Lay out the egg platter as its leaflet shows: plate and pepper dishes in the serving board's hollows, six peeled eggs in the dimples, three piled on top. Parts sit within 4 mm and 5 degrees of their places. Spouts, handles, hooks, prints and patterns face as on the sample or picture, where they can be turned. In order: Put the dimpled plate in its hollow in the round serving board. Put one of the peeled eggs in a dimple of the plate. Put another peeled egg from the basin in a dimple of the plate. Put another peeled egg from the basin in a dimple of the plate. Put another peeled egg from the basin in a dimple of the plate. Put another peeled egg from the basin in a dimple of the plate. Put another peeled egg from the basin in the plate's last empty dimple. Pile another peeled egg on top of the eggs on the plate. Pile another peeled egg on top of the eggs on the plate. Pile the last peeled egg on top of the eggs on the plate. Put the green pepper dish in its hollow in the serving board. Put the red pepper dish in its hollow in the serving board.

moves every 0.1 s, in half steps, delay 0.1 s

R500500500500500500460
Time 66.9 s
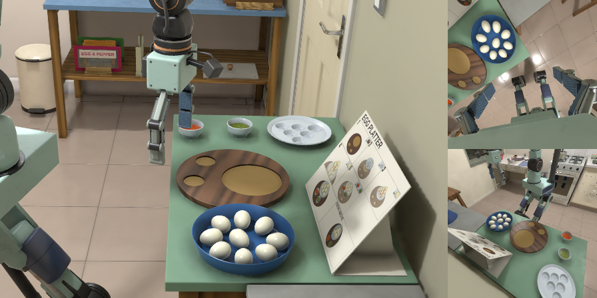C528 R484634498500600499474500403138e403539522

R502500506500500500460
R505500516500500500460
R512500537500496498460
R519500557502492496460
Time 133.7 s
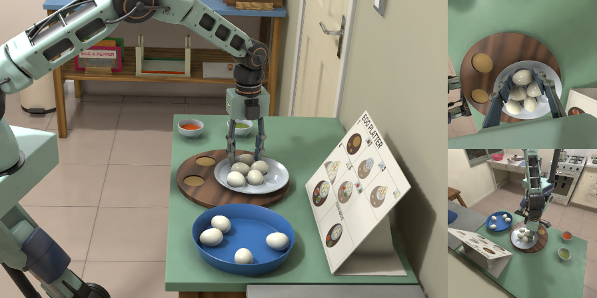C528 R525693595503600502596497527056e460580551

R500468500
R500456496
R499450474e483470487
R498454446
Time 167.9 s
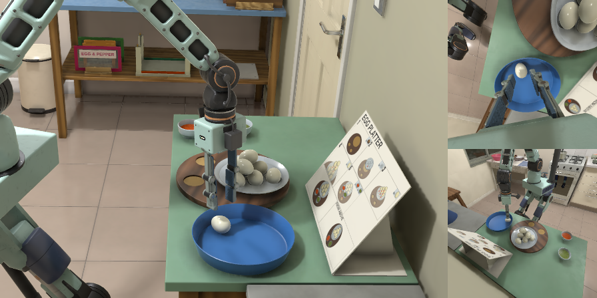C528 R509684531507600494575499566040e441556521

R498512500
R500504500
hold
hold
hold
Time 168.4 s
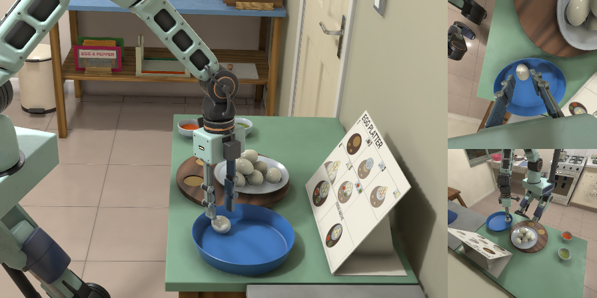C528 R509688530506600493575500566040e443557521

R500506500500500500511
R502514500
R502522498
R502528498
R502528498
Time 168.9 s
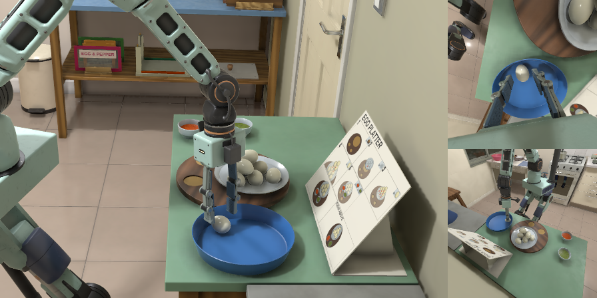C528 R509691530506600493575500566051e445559521

R502524498
R500516498
R500508500
R500504500
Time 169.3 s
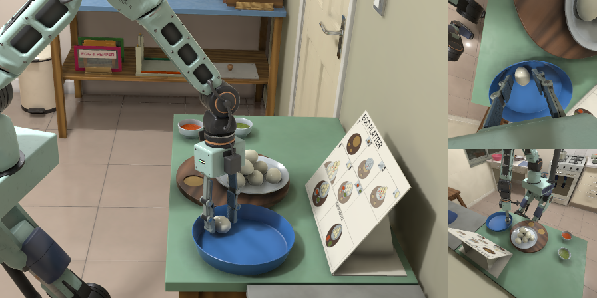C528 R510696530506600493575500566051e448561521

hold
hold
hold
R500500500500500500484
hold
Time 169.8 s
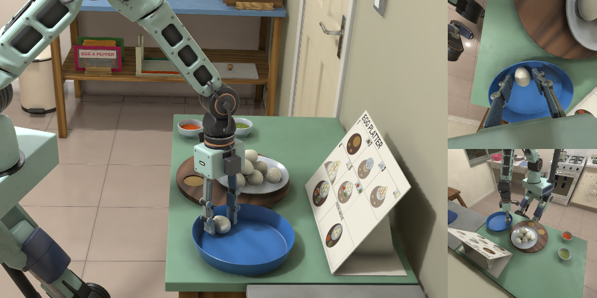C528 R510696530506600493575500566051e448562521

hold
hold
hold
hold
R504494496
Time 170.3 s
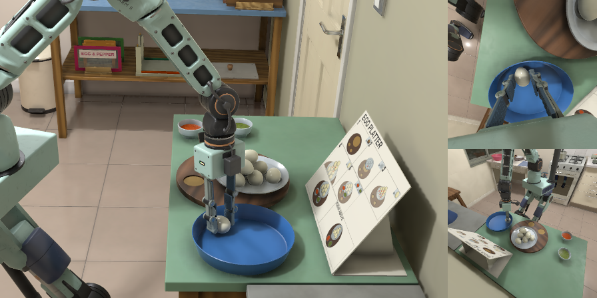C528 R510696530506600493575500566036e448562521

R508492492
R513494487
R517500485
R513504489
